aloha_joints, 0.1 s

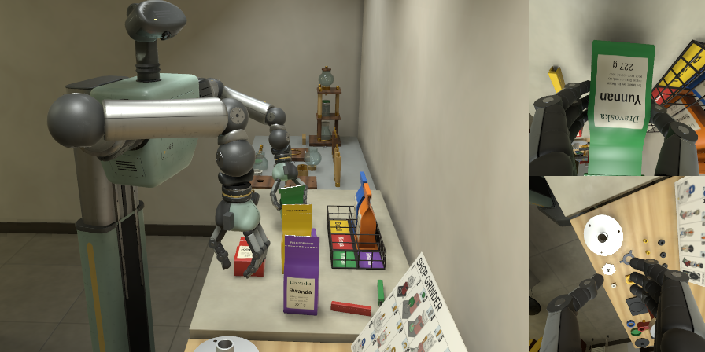R joints 131 63 -126 117 -84 17 139, 449 -361 274, 0 0 -100, 100 1 0, 38, tips 0 -29 145, 23 27 146, 0 27 147, -23 27 146. L joints 105 111 -124 124 -56 0 -57, 332 419 98, 27 -33 -90, 90 42 12, 73, tips 0 50 146, 23 -42 147, 0 -41 147, -23 -41 147. Torso joints 742. Base. Camera 843 -1321 821, -31 89 -32, 95 33 -1
[1.826, 1.940, -2.165, 2.170, -0.976, 0.002, -0.991, 0.58, 0.000, 0.050, 0.146, 0.023, -0.042, 0.147, 0.000, -0.041, 0.147, -0.023, -0.041, 0.147, 2.287, 1.094, -2.191, 2.037, -1.463, 0.289, 2.422, 0.30, 0.000, -0.029, 0.145, 0.023, 0.027, 0.146, 0.000, 0.027, 0.147, -0.023, 0.027, 0.146, 0.742, 0.000, 0.000, 0.000]

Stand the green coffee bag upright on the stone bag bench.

[1.831, 2.047, -2.199, 1.967, -0.890, 0.369, -1.181, 0.46, 0.000, 0.043, 0.146, 0.023, -0.038, 0.147, 0.000, -0.037, 0.147, -0.023, -0.036, 0.147, 2.284, 1.091, -2.192, 2.034, -1.460, 0.288, 2.421, 0.30, 0.000, -0.029, 0.145, 0.023, 0.027, 0.146, 0.000, 0.027, 0.147, -0.023, 0.027, 0.146, 0.742, 0.000, 0.000, 0.000]
